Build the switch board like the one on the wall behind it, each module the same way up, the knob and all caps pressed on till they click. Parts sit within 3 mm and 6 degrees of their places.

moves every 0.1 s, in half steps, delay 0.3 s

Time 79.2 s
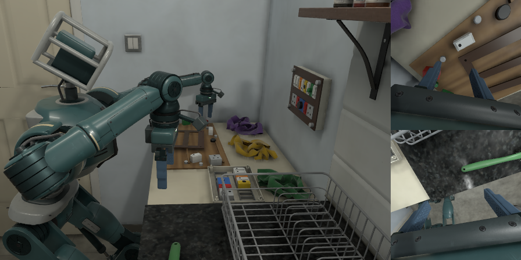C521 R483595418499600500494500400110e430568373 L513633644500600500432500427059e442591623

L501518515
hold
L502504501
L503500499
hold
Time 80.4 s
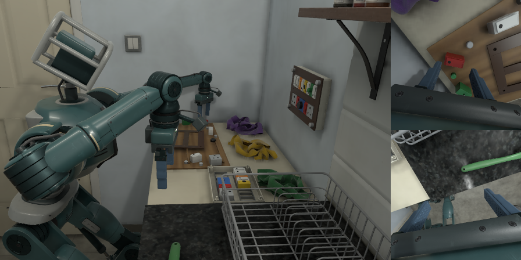C521 R483595418499600500494500400110e430568373 L512638660500600500438500422059e449591619

L501522503500500500460
L500510500500500500460
L500504500500500500460
L500502500500500500460
L500502500500500500490
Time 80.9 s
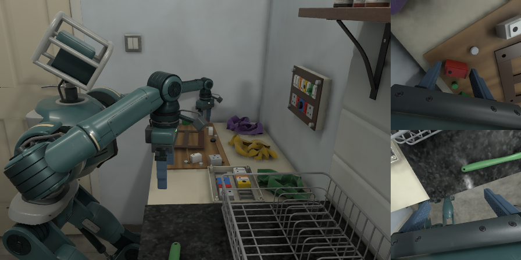C521 R483595418499600500494500400110e430568373 L514646660500600500438500422056e451594618

L500502500500500500490
L500502500500500500490
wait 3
L500490500
L500474500
L501450498
L501436492500496500500
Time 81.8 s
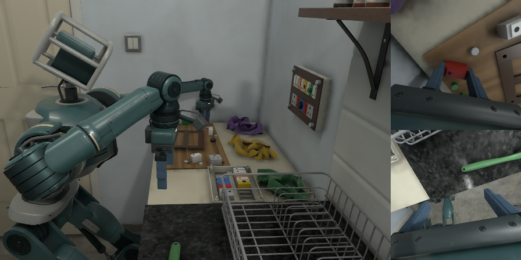C521 R483595418499600500494500400110e430569373 L514647660500600500438500422044e451595618

L504438465500486500500
L507452436500472500500
L510472404500458500500e454494526
L511488380500448500500
L512496366500442500500
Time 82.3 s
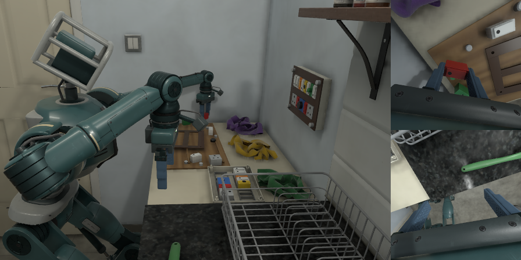C521 R483595418499600500494500400110e430568373 L514635657500600500441500419044e450590619

L512500364498440499500
L513502362497440501500
L513502362497442501500
L513500362498442499500e527494485
L515500363498440499500e538494478
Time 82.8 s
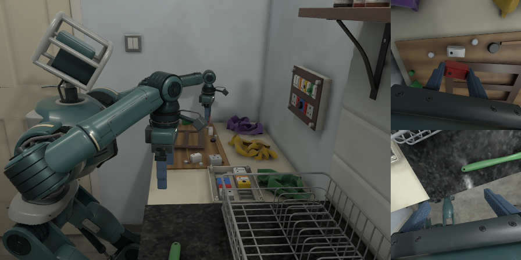C521 R483595418499600500494500400110e430569373 L516631627501600501483501401044e442591623

L515500363498440499500e545494472
L513502362500440500500e549494465
L512500364500440500500e557490455
L512498364498440499500
L514500364498440499500
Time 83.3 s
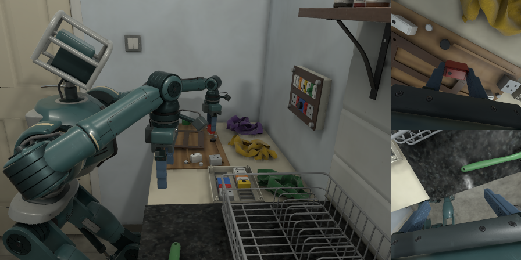C521 R483595418499600500494500400110e430568373 L519631591500600500536500407044e451590618

L512502364500440500500
L512500364500440500500
L514500364498440499500e559490417
L514500366498440499500e552486413
L513500368501442498500e549490403
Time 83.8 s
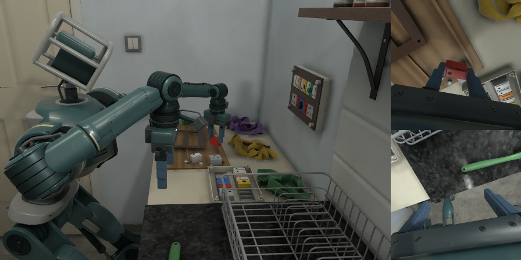C521 R483595418499600500494500400110e430569373 L522631555500600501579501438044e466588604

L511502380501448498500e539494408
L508508398500456500500e528496419
L506518427498468499500
L505526453498478499500
L503526475500488500500
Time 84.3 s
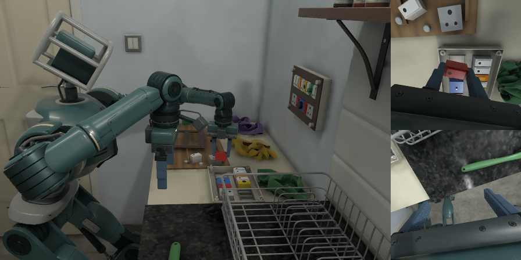C521 R483595418499600500494500400110e430568373 L525631521500600501599500485044e480586580

L502520490
L500512500
hold
hold
hold
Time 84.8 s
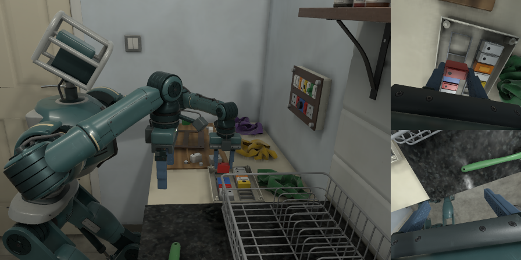C521 R483595418499600500494500400110e430568373 L526636509499600500600501503044e483588570

hold
L500514500
L500528500
L500540500
L500544500
L500538500
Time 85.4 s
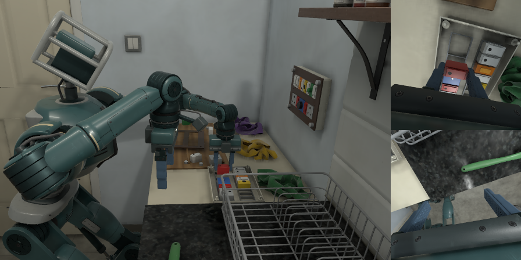C521 R483595418499600500494500400110e430568373 L526639509499600500600501503044e483589570

L500526500
L500512500
hold
hold
L500502500500498500511
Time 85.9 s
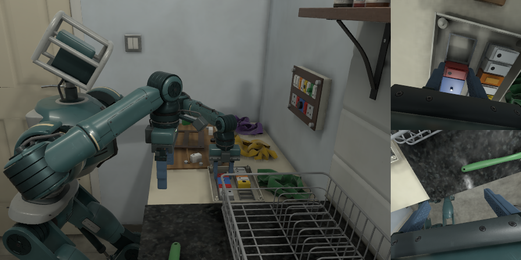C521 R483595418499600500494500400110e430568373 L526647509499600500600501503044e483594571

hold
L500502500500500500500
hold
L500494500
L500482500
L500462500500502500500
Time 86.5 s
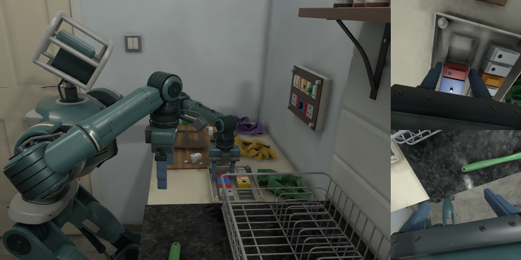C521 R483595418499600500494500400110e430568373 L526648509500600500600500504055e483594571

L501444503500504500500
L499440515500516500504e496468509
L494450532500536500500e489472530
L492470555500560500500e484484549
L490486571500580500500e478498564
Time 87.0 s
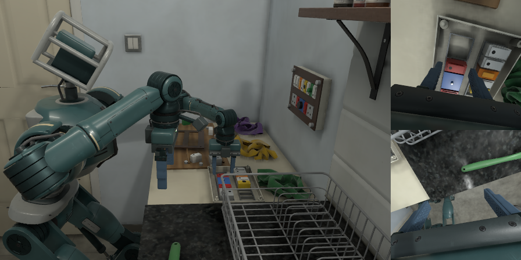C521 R483595418499600500494500400110e430568373 L526641509500600500600500502055e483591571

L491494582499592502500e474502569
L489500588499598502500
L489500588500596500500
L487500585500594500500
L488504572500582500500
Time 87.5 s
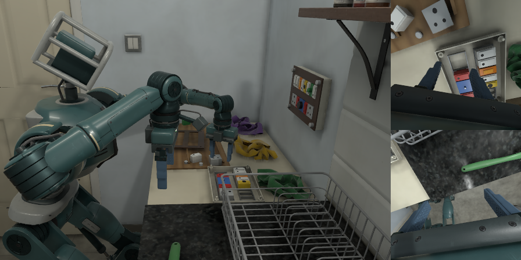C521 R483595418499600500494500400110e430568373 L524633524500600500585500448059e479587584

L492512555501564503500
L496518535502542501500
L497520518500522500500
L499516508e495500507
hold
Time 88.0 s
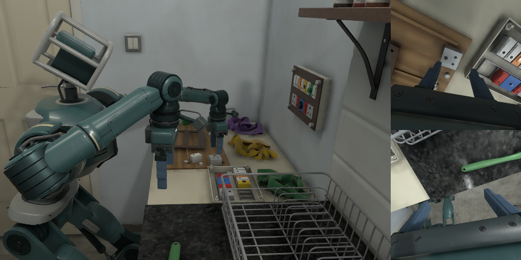C521 R483595418499600500494500400110e430569373 L522634544500600500525500403059e471590599

hold
hold
hold
hold
L501510498
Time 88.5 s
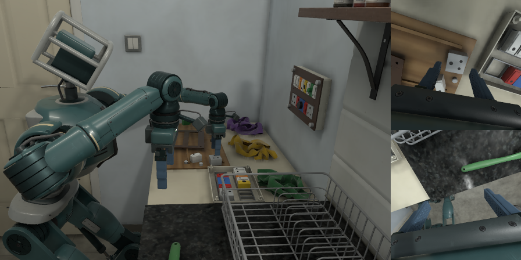C521 R483595418499600500494500400110e430568373 L521637546500600500516500401059e469591601

L499520497
L498534499
L500540500
L500534500
L500522500500500500460
L500510500500500500460
L500506500500500500460
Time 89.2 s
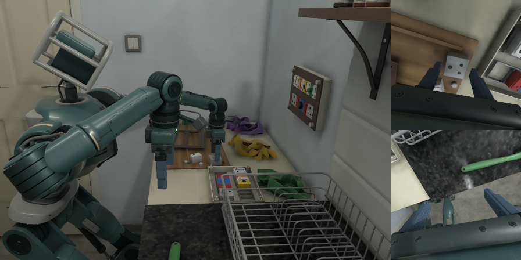C521 R483595418499600500494500400110e430568373 L521643546500600500516500401059e469594601

L500502500500500500460
L500502500500500500490
L500502500500500500490
L500502500500500500490
hold
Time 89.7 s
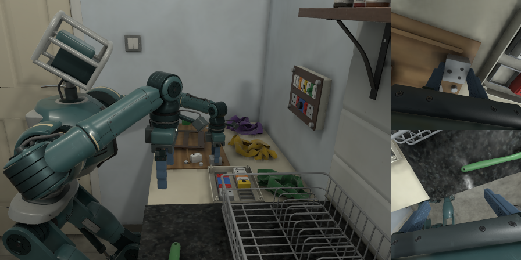C521 R483595418499600500494500400110e430568373 L521646546500600500516500401044e469595601

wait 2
L500488500
L500474500
L501448498500502500500
L501434496500508500500
L503438486500524500500
L503454475500542500500e511474481
L506474462500564500500
L507488452500582500500
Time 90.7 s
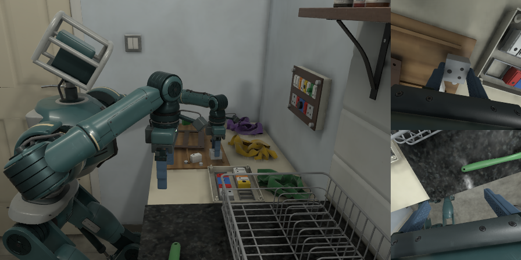C521 R483595418499600500494500400110e430568373 L521637546500600500514500401044e470591600

L510498446500594500500
L510500444500598500500
L511500442500600500500e524498453
L511500442500600500500e522496453
L509502448498592499500e518494458
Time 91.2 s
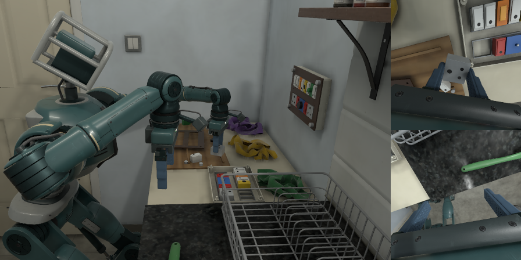C521 R483595418499600500494500400110e430568373 L523631536500600500454500411044e475588592

L507506453498582499500
L504516465498564499500
L503526475500544500500
L502530488500524500500
L502522494
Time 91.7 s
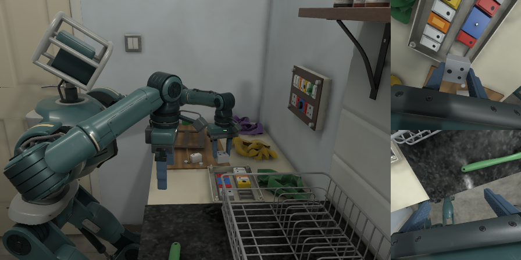C521 R483595418499600500494500400110e430569373 L525631521500600500403500475044e480588581

L500512500
hold
hold
hold
hold
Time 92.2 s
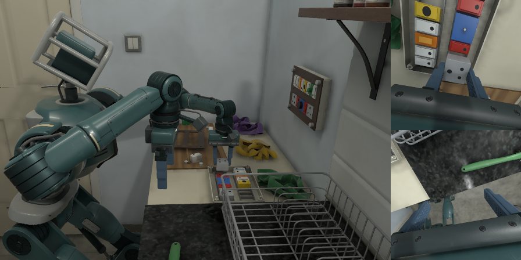C521 R483595418499600500494500400110e430569373 L526637518500600500400500497044e481591578

L500512500
L500528500
L499540502
L499544502
L500536500
L500526500
L500512500
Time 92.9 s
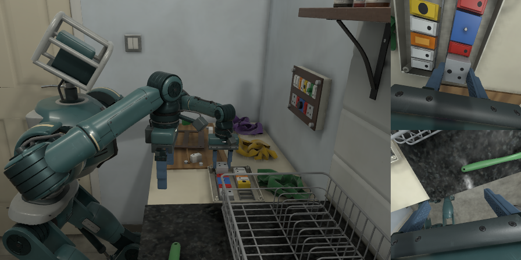C521 R483595418499600500494500400110e430569373 L526642518500600500400500496044e481594579

L500504500
hold
hold
L500502500500500500511
hold
hold
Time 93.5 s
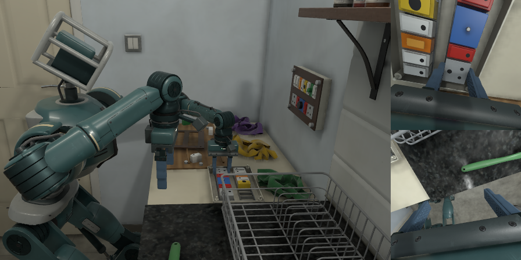C521 R483595418499600500494500400110e430569373 L526647518500600500400500496044e481596579

hold
L500494500
L500486500
L500468500
L500450500
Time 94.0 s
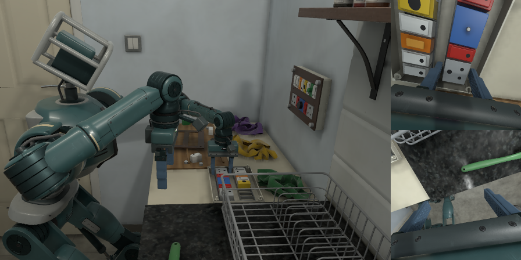C521 R483595418499600500494500400110e430569373 L526648518500600500400500496055e481597579

L501438498e503464493
L501440498
L500452500
L499470502
L500484500
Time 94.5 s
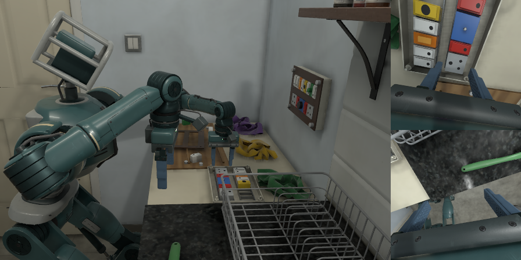C521 R483595418499600500494500400110e430568373 L526636518500600500400500496055e481592579

hold
hold
hold
B500500495
B500499481
B501497462
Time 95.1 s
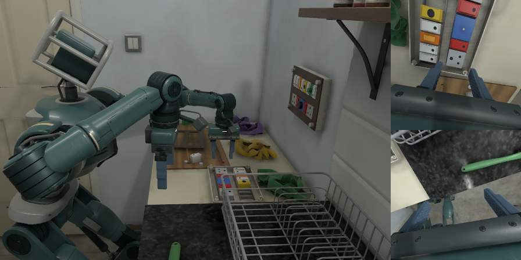C521 R483595418499600500494500400110e430568373 L526631518500600500400500496055e481588578

B501495448
B502494442
B502495445
B501497457
B500498476
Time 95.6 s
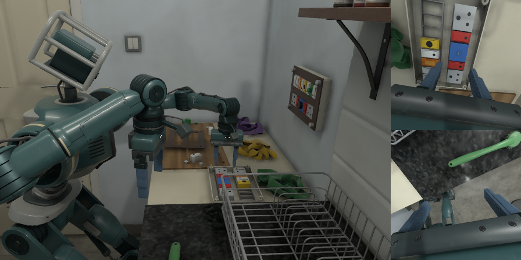C521 R473595406499600500483500401110e418568369 L527631501500600500400500508055e488588568

hold
hold
hold
hold
hold
